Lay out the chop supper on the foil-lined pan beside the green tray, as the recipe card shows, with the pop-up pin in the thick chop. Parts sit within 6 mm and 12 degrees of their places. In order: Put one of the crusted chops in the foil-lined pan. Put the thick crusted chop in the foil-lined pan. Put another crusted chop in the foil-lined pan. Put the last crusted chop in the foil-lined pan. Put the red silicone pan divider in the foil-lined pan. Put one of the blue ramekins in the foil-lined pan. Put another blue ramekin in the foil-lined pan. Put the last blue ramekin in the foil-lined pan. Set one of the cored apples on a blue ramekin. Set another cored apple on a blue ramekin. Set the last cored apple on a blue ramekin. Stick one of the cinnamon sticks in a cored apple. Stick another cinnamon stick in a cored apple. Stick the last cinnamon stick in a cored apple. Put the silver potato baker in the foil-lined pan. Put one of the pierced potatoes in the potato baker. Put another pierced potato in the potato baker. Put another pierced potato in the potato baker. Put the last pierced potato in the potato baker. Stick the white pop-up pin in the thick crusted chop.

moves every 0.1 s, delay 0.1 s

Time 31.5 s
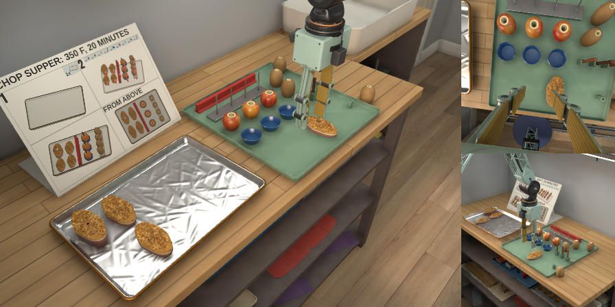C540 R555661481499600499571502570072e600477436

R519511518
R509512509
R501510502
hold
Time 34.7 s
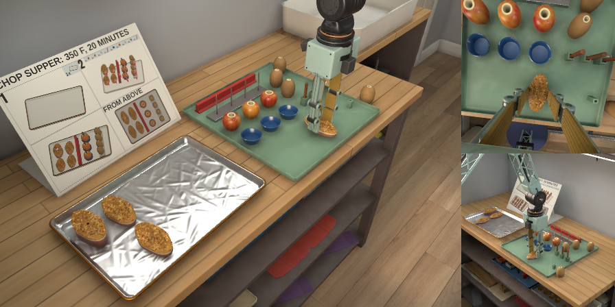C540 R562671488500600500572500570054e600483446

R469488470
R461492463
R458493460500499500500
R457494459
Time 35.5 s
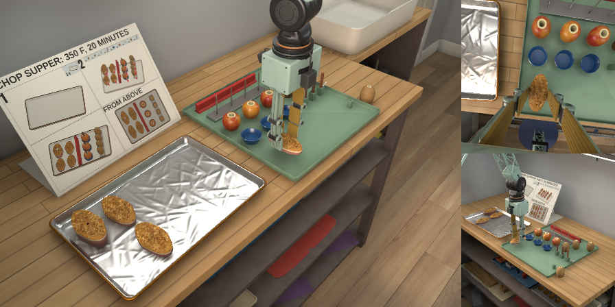C540 R532664459502600501571498571054e585480423

R458497459
R457497459
R457497459499499502500
R457497460
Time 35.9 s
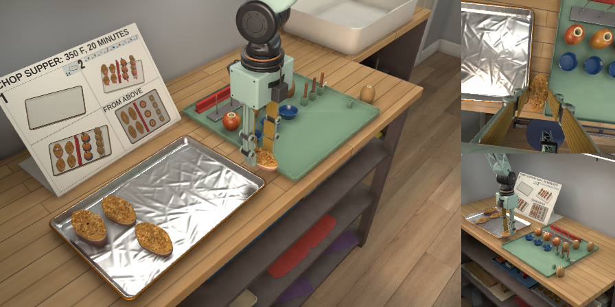C540 R514663442502600501570498571054e576482412

R458496459
R457496459498499501500
R457497459
R457497460499499501500
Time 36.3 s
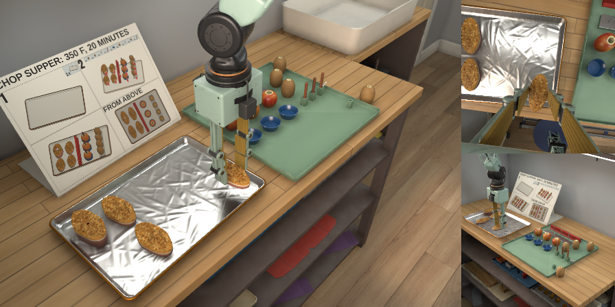C540 R496661425502600501569498572054e567485401

R458497460499499502500
R458497460
R458498459499499502500
R457497459
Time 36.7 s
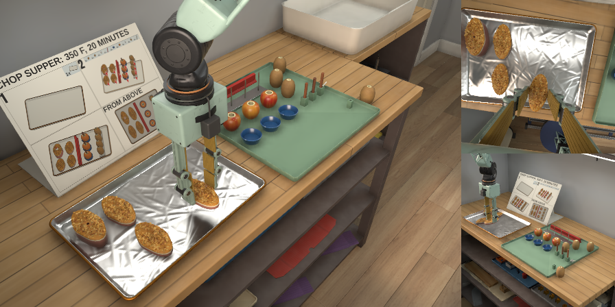C540 R479660409502600501569498573054e559490390

R457498459
R457499460499499502500
R458499460
R459500461499499502500
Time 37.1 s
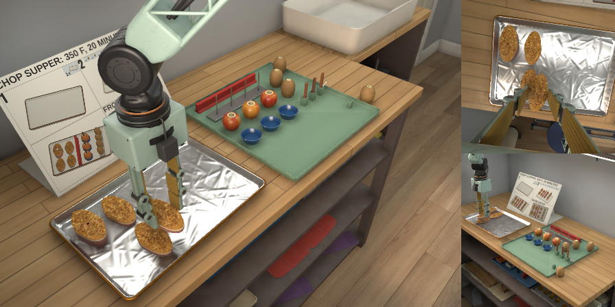C540 R461659392502600501568498574054e550497380

R461501463
R467504469499499502500
R474506476
R484510487
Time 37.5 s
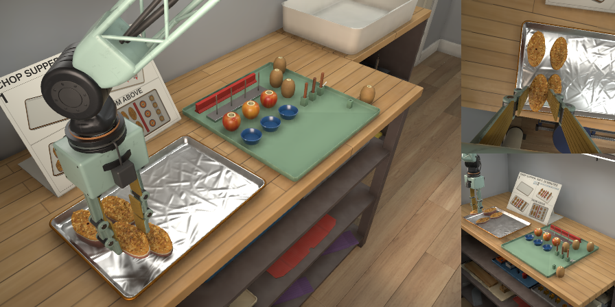C540 R446660377502600501567498574054e542507371

R494511495
R500507500
hold
R500499501
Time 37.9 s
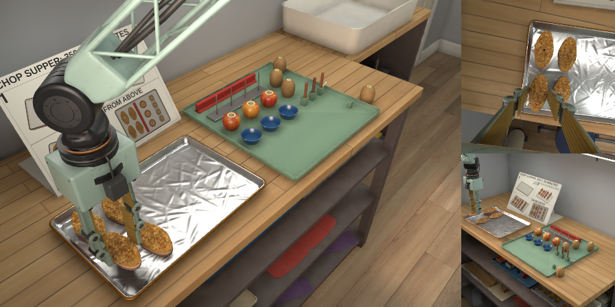C540 R444663375500600500567500574054e540510369

hold
R500502500
R500507500500499500500
R500513500
